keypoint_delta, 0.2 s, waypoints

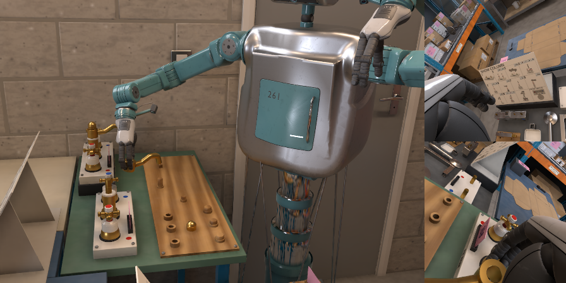R -239 539 1281, 6 100 1, -4 1 -100, 29, tips 15 23 124, 21 66 125, 4 67 124. L 316 165 876, 0 100 0, 61 0 80, 96, tips 15 12 123, 21 -106 124, 4 -106 125. Base. Camera 696, 1 34 94, 100 -3 0

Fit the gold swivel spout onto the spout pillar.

R471475449519499480501500513t503534488i499478492m501490497 L500500500500500500500500500 B500500500
